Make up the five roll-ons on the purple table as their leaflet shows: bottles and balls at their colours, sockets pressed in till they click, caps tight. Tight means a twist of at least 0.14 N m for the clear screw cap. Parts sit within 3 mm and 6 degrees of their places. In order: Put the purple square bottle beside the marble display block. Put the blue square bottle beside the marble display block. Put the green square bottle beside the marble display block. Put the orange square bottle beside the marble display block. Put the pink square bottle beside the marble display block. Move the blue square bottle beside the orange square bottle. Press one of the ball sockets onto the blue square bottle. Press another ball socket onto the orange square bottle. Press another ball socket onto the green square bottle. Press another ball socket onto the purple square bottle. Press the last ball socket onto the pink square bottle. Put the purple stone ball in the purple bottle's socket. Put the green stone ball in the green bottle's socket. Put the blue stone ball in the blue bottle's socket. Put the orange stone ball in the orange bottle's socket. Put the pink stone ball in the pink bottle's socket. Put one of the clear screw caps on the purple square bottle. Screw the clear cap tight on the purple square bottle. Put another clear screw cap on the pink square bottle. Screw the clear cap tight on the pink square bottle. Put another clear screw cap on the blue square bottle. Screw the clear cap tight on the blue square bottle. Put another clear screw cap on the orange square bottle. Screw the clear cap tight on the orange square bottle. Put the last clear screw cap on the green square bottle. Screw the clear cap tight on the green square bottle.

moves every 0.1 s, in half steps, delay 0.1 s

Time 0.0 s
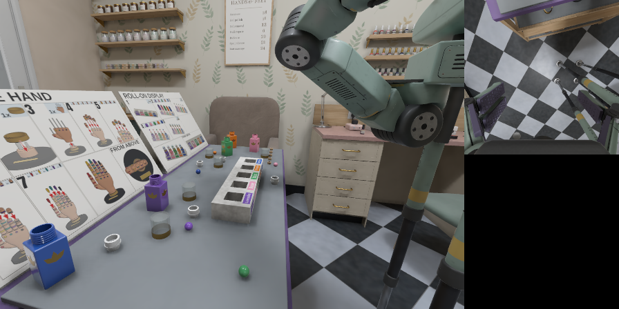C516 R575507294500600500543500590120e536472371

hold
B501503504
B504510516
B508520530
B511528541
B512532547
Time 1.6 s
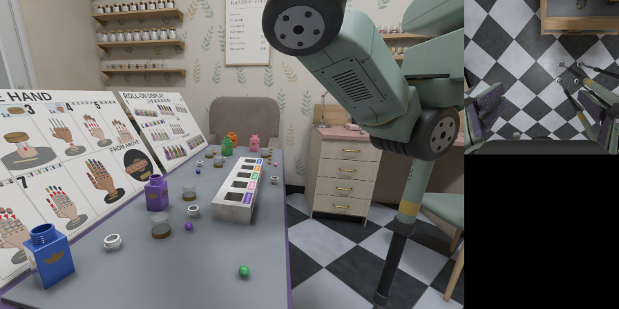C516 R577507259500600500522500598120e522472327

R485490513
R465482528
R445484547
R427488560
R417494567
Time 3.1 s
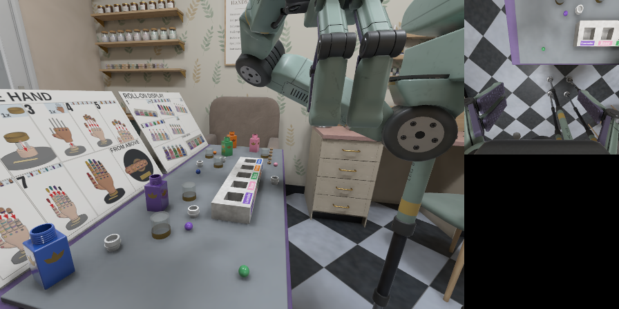C516 R521505306501600499522500598120e516480387

R416506572e531498563
R414506570e525506552
R417506567e530496544
R417508567e525498537
R421506566e514510529
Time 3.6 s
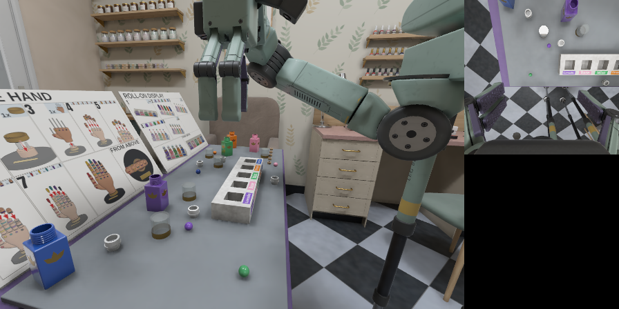C516 R497507326501600500522500598120e524480404

R438506551e506512517
R456504535e510494510
R478502518
R493500504
hold
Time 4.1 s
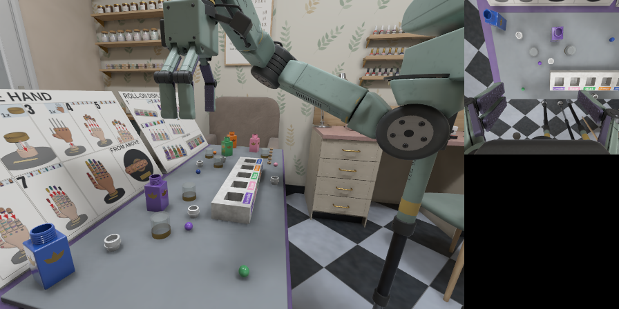C516 R485508337500600500522500598120e527481409

hold
R487498507500500500460
R472502518500498500460
R456528530500498500460e499514507
R440554540500498500460e508508515
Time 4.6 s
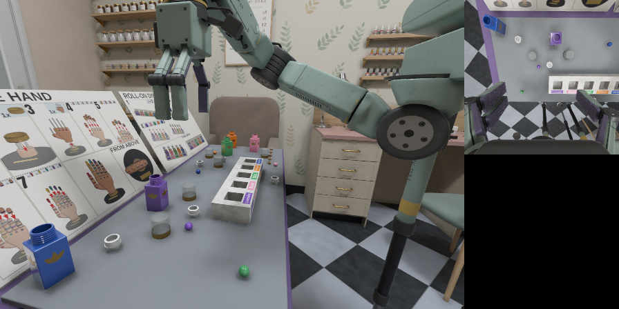C516 R481509339500600500521500598113e527481409

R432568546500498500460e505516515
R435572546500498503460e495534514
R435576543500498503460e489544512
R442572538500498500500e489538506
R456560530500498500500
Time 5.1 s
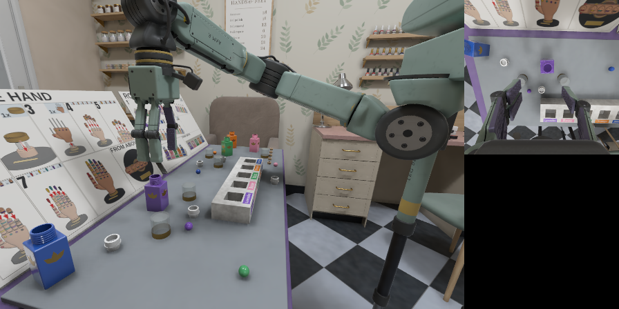C516 R463528351501600500520500598068e526489412

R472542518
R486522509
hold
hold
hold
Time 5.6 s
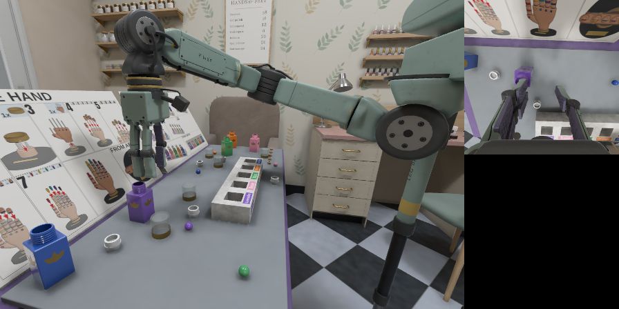C516 R458536355501600500519500598052e525494413

hold
R497484500
R493468502
R479456505
R466454507
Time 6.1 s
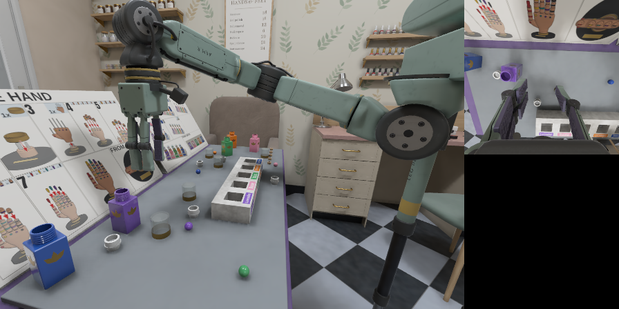C516 R457531355500600500519500598052e525492412

R465466505
R470480505
R482492502
hold
R500500500
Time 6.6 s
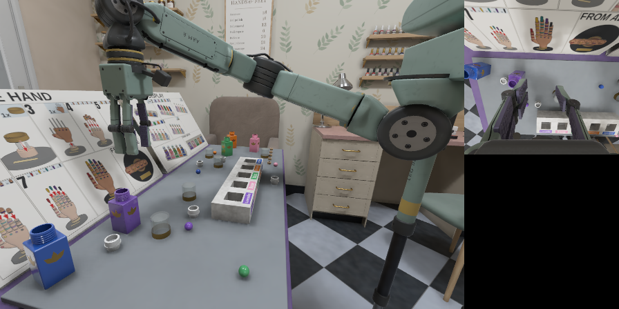C516 R449524357501600500519500598052e521489405

hold
hold
hold
R499510480500504500500
R499524458500508500500
R500538434500514500500
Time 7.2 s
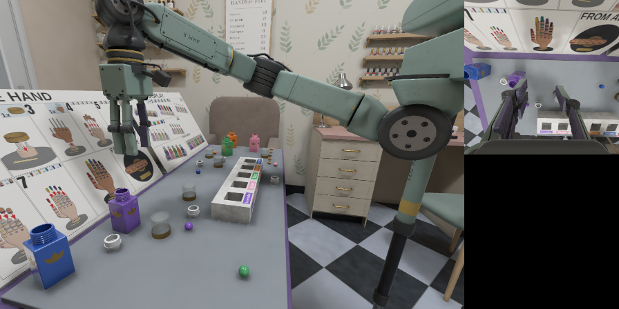C516 R449525355500600500520500598052e521489404

R501546421500518500500
R499542428500516500500
R500528450500510500500
R501512476
R501504493499502501500
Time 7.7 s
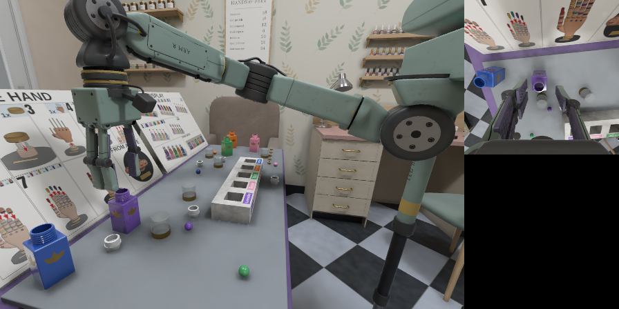C516 R449535338501600500532500595052e515492396

R500500500
hold
hold
hold
R500514503500498500500
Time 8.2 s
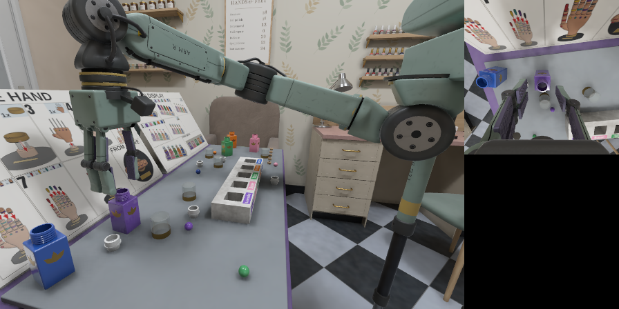C516 R449536337500600500533500594052e515493396

R500530503
R499546501
R500552500
R500542500
R500528500
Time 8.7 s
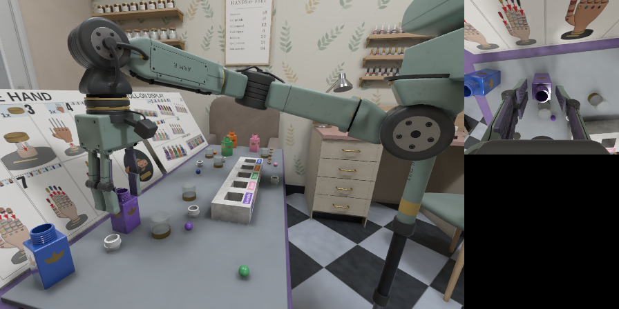C516 R449546337500600500532500595052e515497398

R500512500
hold
hold
R500500500500500500460
R500500500500500500460
R500500500500500500460
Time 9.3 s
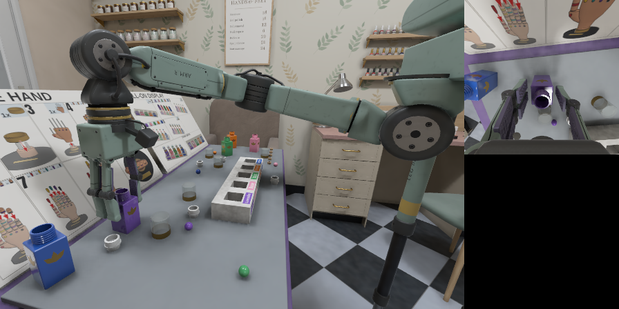C516 R449548337500600500532500595050e514499398

R500500500500500500460
R500500500500500500463
hold
hold
hold
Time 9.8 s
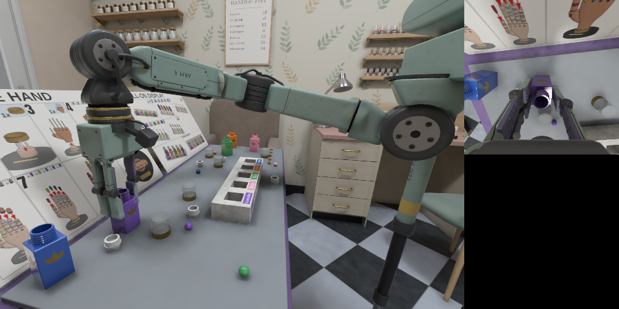C516 R449548337500600500532500595035e514499399

hold
hold
R501478501
R510454501500498500500
R538438500500496500500
R569436497500496500500
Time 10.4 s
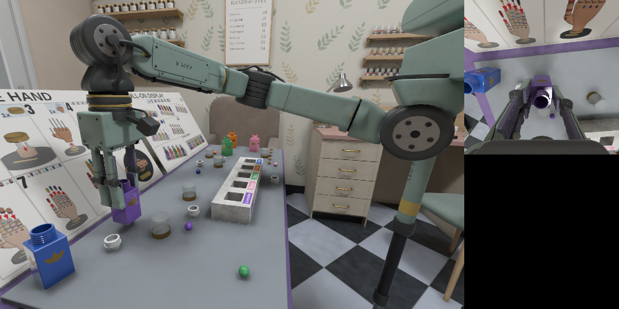C516 R451542337500600500531500595035e515496399

R590450497501494499500
R605468497501494499500
R609484498500494497500
R610492497500492497500
R610500497500492497500
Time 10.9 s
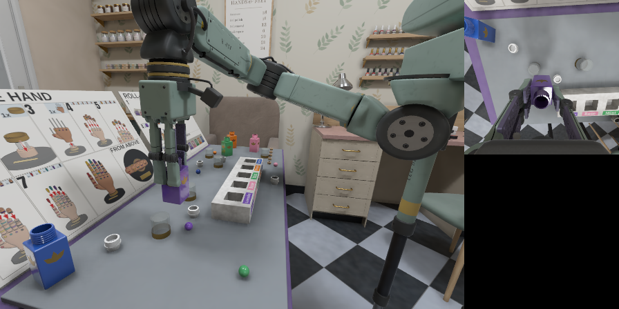C516 R477532336499600500526500597035e524490410

R605506497500494497500
R574516498498496496500
R542524499498496496500
R520516499
R506504500500500500500
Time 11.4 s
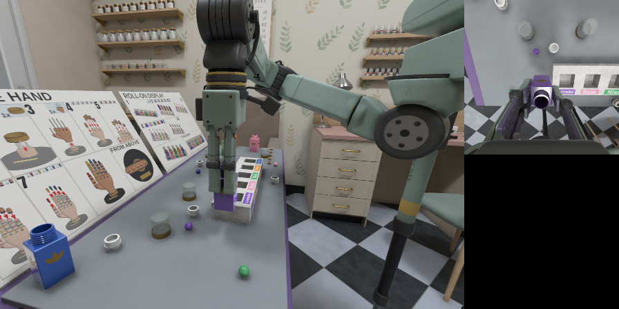C516 R498535336500600500521500598035e531490418

hold
hold
R502480504
R505462518
R511466552
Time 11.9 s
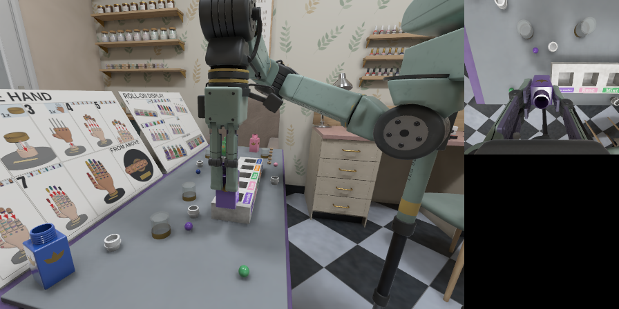C516 R498533336500600500521500598035e531490418

R518478586e562504559
R521490606e590492568
R523498607e595494562
R523502604e598494554
R521506606e602492547
